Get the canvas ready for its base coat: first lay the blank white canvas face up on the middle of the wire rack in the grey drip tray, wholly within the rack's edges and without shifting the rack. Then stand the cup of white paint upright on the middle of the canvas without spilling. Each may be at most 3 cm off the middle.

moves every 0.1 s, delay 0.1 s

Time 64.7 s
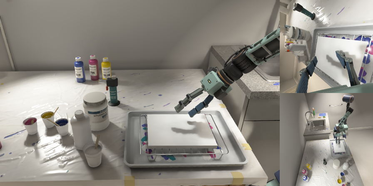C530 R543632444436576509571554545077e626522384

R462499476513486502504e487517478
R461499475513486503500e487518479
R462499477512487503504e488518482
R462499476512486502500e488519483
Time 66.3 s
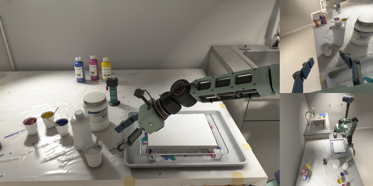C530 R477635406424565505507501600102e602558364

R488512501
R494506502
hold
hold
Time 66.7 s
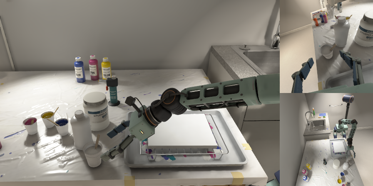C530 R471641406423564505506500600105e598564366

hold
hold
R497503500
R492506501
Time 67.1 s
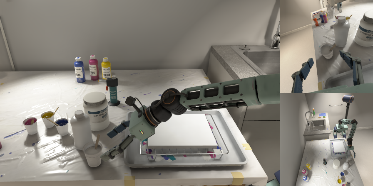C530 R471641406423564505507500600105e598564366

R488510502
R485512503500499500496
R483513502
R483513502500500500495
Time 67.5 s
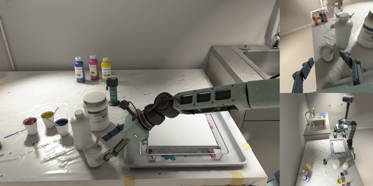C530 R466646407423564504506500600101e595569369

R485512501
R487511501
R490508501
R493505501
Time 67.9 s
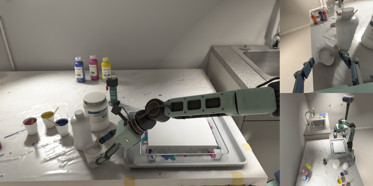C530 R460650407424564504506500600097e591577374

R496502501
hold
hold
hold
R500500499500500500476
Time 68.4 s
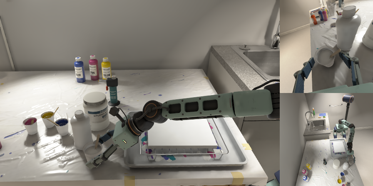C530 R458652407423564504506500600097e590580376

hold
hold
hold
hold
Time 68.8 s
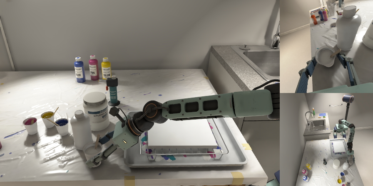C530 R458652407423564504506500600074e590580375

hold
R500500500500500500482
hold
hold
hold
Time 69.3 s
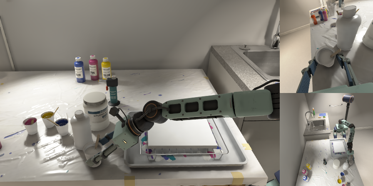C530 R458652407423564504506500600064e590580375

hold
hold
R500499500
R501495500
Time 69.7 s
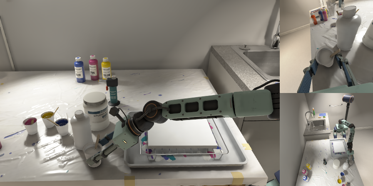C530 R458652407423564504506500600059e590580375

R501489501
R501484501
R502485500
R502488500
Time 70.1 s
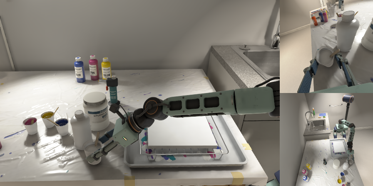C530 R458648407423564504506500600058e590577375

R501492500
hold
hold
hold
